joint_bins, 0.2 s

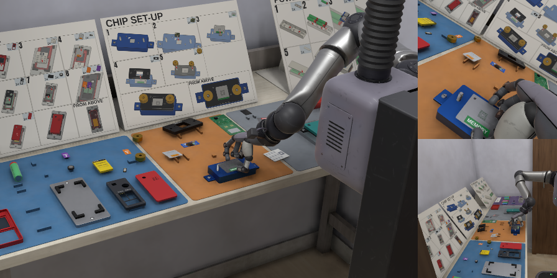R joints 99 27 55 133 26 67 -38, 379 56 18, 3 39 -92, 100 -8 0, 25, tips 14 13 91, 14 66 91, 5 37 55, -8 35 49. Torso joints 776. Base. Camera -739 948 872, 71 -52 -48, -57 -82 4

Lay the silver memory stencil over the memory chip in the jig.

127 128 127 128 127 128 128 33 128 128 128 128 128 128 128 128 128 128 128 128 128 128 128 128
